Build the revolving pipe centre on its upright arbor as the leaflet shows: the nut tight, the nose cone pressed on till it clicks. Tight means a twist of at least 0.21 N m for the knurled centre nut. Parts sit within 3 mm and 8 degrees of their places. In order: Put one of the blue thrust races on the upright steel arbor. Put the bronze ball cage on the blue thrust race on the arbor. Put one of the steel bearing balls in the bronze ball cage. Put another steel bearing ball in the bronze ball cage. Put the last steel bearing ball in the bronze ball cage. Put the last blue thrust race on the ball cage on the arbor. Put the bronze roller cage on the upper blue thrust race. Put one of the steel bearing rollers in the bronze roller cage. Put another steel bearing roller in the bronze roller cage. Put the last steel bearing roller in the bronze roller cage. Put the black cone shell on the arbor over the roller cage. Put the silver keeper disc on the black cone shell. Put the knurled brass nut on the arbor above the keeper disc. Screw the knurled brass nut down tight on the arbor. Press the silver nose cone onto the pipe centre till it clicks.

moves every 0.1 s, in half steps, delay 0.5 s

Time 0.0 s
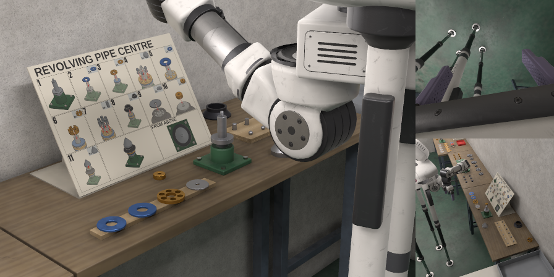C521 R563576567500600499541501591110e477546557

hold
B500499499
B500495496
B500489493
B500483489
B500478485
B500473481
B500469479
B499465476
B499461474
B499459472
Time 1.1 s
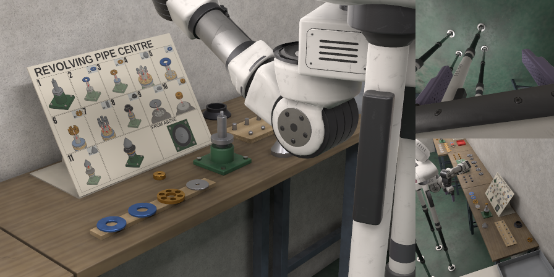C521 R567576572500600500543501590110e482546565

B499457471
B499456470
B499455469
B499455469
B499456470
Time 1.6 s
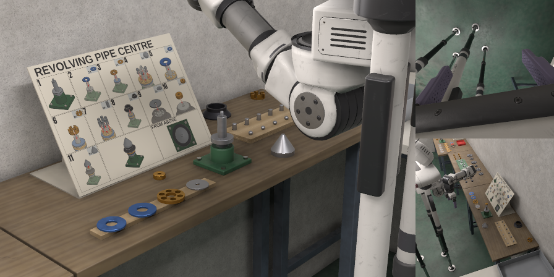C521 R581576587500600500550501587110e495546585

B499458471
B499460473
B500463475
B500466477
B500471480
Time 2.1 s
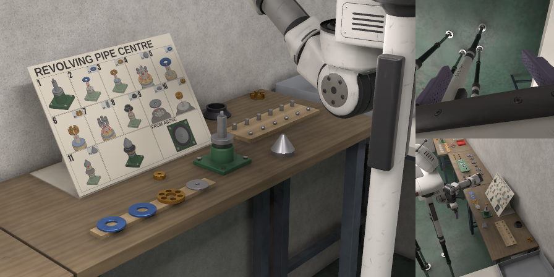C521 R606576610500600499560501580110e523546620

B499475483
B500480486
B500486490
B500491494
hold
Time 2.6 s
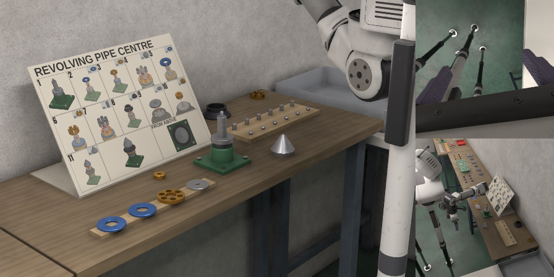C521 R625576624499600499566501575110e540546639

hold
hold
hold
hold
R496500499500498500462
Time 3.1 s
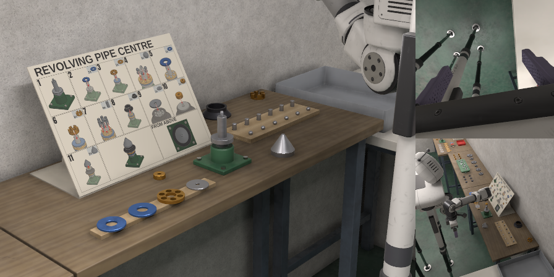C521 R636576631500600499570501572110e552546650

R472498489500494500500
R444498477500488500500
R415502468501482498500
R421506471500482500500
R453504483
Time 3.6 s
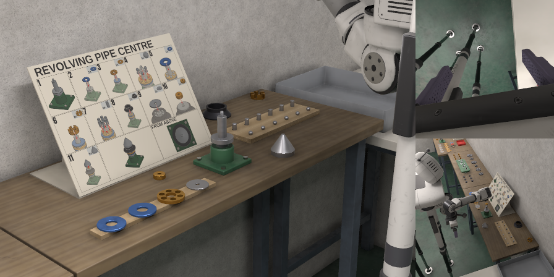C521 R636576631500600500570501572110e552546649

R487500495499496502500
hold
hold
R476502521500494500500
R452502541500486500500e447516467
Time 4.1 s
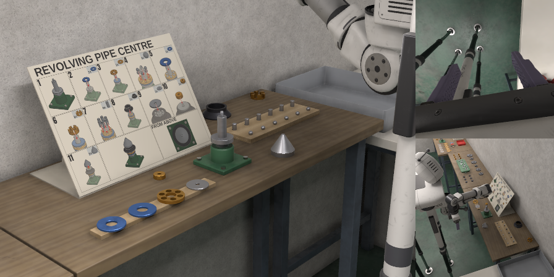C521 R621577625501600500561499580072e537550642

R424504554500480500500e418512435
R405504554500476500500e406506409
R393506544500476500500e405504390
R387508530499474502500e413506382
R382512515499474502500e424500364
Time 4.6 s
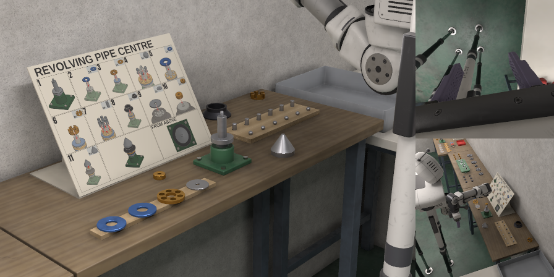C521 R619577626500600500559500581072e535550642

R382514502501474502500e434496348
R383516490502474501500e448498342
R385518482500474500500e463508350
R387520474500474500500e477510349
R389522467499476502500e493506347
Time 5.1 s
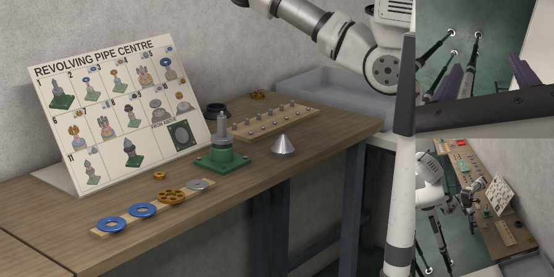C521 R592578638500600499539501592072e509553611

R391522459499476502500e506508351
R394524454499474502500e519506356
R395526452499474502500e532502362
R398526448499474502500e539506374
R399528445499474502500e544510386
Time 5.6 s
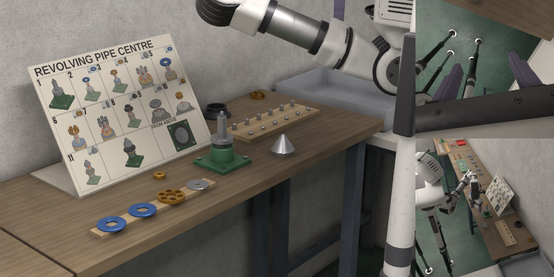C521 R562583635501600500517500599072e500555571

R401530443500474500500e548510397
R402532439500474500500e555502407
R405534438499474502500e555502417
R407534436499474502500e546512434
R409536437499474502500
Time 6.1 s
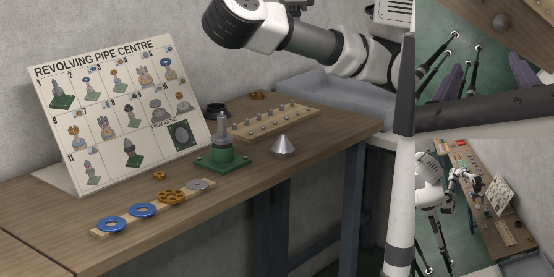C521 R535590622500600500494500600072e508557537

R410540435499476502500e531530452
R412542434499476502500e540504457
R414544434500474500500e538498465
R414544432499474502500
R416550433499474502500
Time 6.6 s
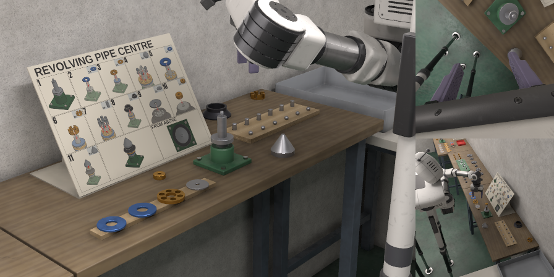C521 R513597608501600500473500596072e518559520

R418552433499474502500
R422558434500474500500
R424562435500474500500
R427568438499474502500
R433574441499476502500
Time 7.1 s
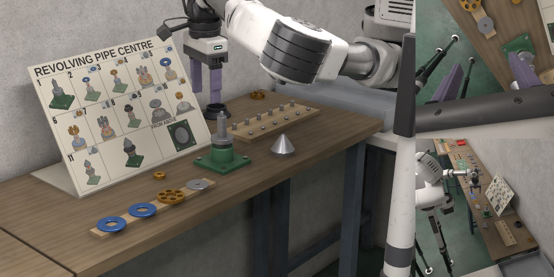C521 R488610589500600500451500587072e528565508

R440582445499484502500
R448588453
R463588468
R477580484
R489554495
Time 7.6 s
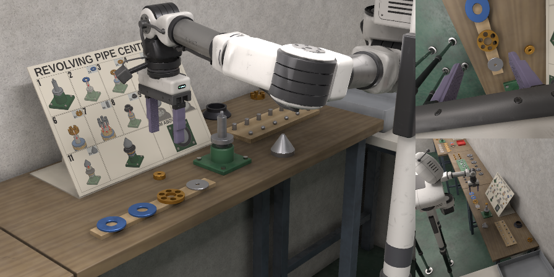C521 R470624574501600500433500575072e529572505

R496526499
R499508502
hold
R499500502
hold
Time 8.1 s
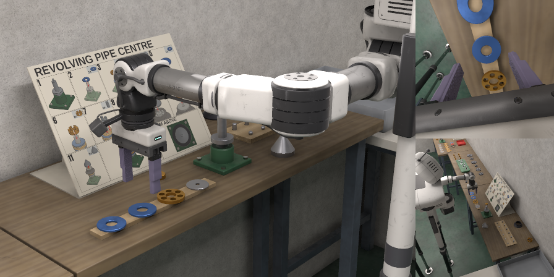C521 R458647562500600500428500569072e528584504

hold
R501506504
R504516507
R504526507
R501532502
R500534500
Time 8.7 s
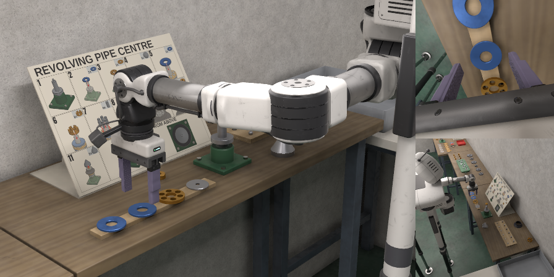C521 R458649562500600500428500570072e528585504

R500530500
R500520500
R500512500
hold
hold
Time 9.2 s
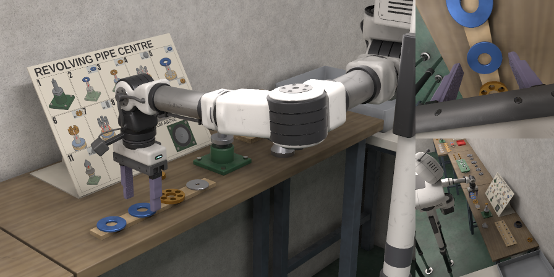C521 R458655564500600500428500570072e528588505

hold
R500500500498500499479
hold
hold
hold
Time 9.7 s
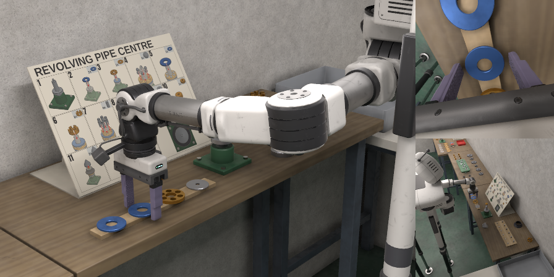C521 R458658564500600500428500570072e528590505

hold
hold
hold
R500500500500500500492
R499484502
R501454504
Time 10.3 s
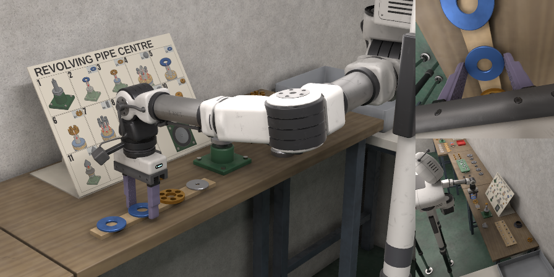C521 R458658564500600499428501570057e527589505

R510426517
R524412535
R537414557
R547424574501500498500
R552438584
R557448591
R558456594
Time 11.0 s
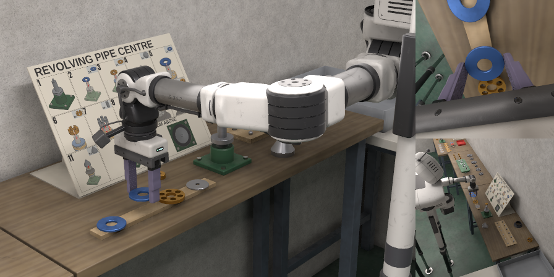C521 R461645567500600499428500569057e527582505

R560462594502500501500
R560468596
R561472599
R561478599
R560486594
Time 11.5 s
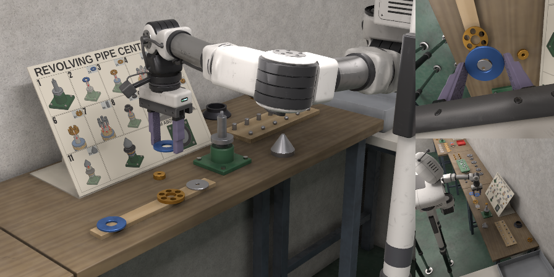C521 R474629589500600499428501570057e522573511

R550494577
R534504552
R518510527
hold
hold
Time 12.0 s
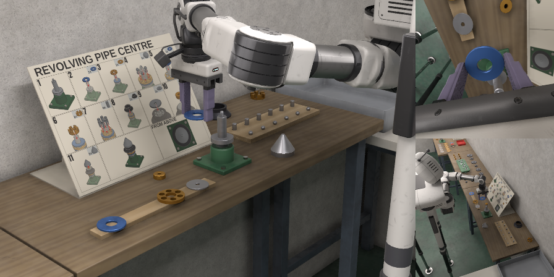C521 R490623613500600499428500569057e512567525

hold
hold
hold
R516502517
R531506533
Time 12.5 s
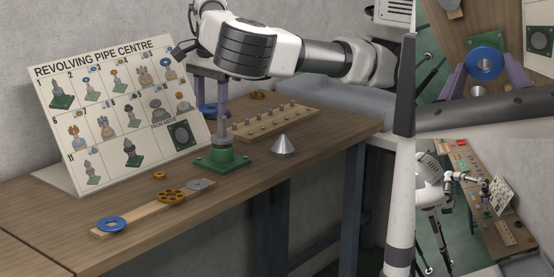C521 R495624621500600500428500569057e508566531

R532512535
R524516525
R513520512
R505522503
R500522500
R500520500
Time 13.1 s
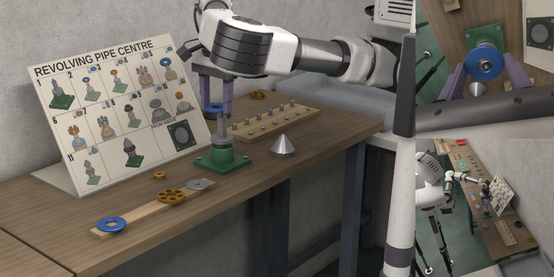C521 R499625625500600499428500570057e507566533

R500530500
R500544500
R502554501e493532502
R502550501e494532500
R502534501
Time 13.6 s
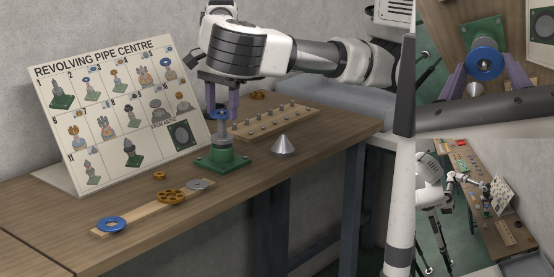C521 R501631627500600500428500569057e505568536

R500516500
R500506500
hold
hold
hold
